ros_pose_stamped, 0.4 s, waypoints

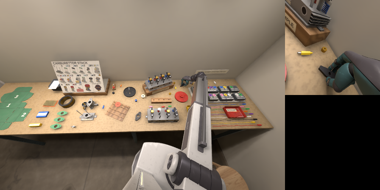R 860 5 867, -1 0 -100, 62 79 0, 19, tips 15 28 122, 24 62 123, 6 63 123, -8 29 72, -17 30 63. Base. Camera 23 195 1678, 54 20 -82, 34 -94 0
pose: {position: {x: 0.8600, y: 0.0045, z: 0.8672}, orientation: {x: -0.326, y: -0.945, z: 0.000, w: 0.005}}
gripper: {position: 0.0191}
thumb: {thumb_x: 0.0145, thumb_y: 0.0283, thumb_z: 0.1219}
index: {index_x: 0.0236, index_y: 0.0620, index_z: 0.1227}
middle: {middle_x: 0.0057, middle_y: 0.0627, middle_z: 0.1226}
ring: {ring_x: -0.0082, ring_y: 0.0295, ring_z: 0.0720}
little: {little_x: -0.0167, little_y: 0.0301, little_z: 0.0629}
base: {forward: 0.0000, left: 0.0000, turn_left: 0.000}

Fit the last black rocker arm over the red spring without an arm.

pose: {position: {x: 0.8522, y: 0.0075, z: 0.9239}, orientation: {x: -0.464, y: -0.886, z: 0.000, w: 0.005}}
gripper: {position: 0.0041}
thumb: {thumb_x: 0.0163, thumb_y: 0.0459, thumb_z: 0.1160}
index: {index_x: 0.0224, index_y: 0.0536, index_z: 0.1208}
middle: {middle_x: 0.0054, middle_y: 0.0549, middle_z: 0.1196}
ring: {ring_x: -0.0081, ring_y: 0.0278, ring_z: 0.0658}
little: {little_x: -0.0164, little_y: 0.0307, little_z: 0.0585}
base: {forward: 0.0002, left: 0.0000, turn_left: 0.000}
